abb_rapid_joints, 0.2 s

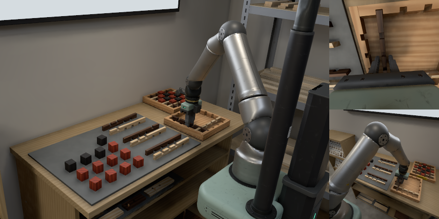R joints 30 40 4 103 -4 37 -26, 503 -241 828, 0 0 -100, 2 -100 0, 26. Torso joints 499. Camera -338 930 1530, 60 -69 -40, -74 -67 6
MoveAbsJ [30.2,40.1,3.5,102.9,-3.9,36.9,-25.7], vmax, fine, tool0;
g_MoveTo 25.9;
Set_torso [499.2];

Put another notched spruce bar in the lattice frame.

MoveAbsJ [30.2,38.3,3.5,102.8,-3.6,38.8,-25.4], vmax, fine, tool0;
